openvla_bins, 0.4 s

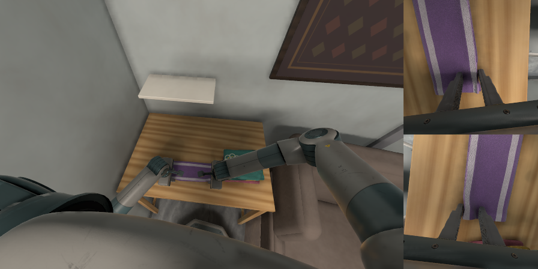R 50 247 868, -14 38 91, 8 -92 39, 35. L -162 237 876, 7 40 91, -8 91 -40, 35. Base. Head 14 54. Camera 870, 0 -58 -81

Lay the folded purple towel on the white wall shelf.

128 125 130 136 129 128 50 128 125 130 137 128 128 50 128 128 128 128 128
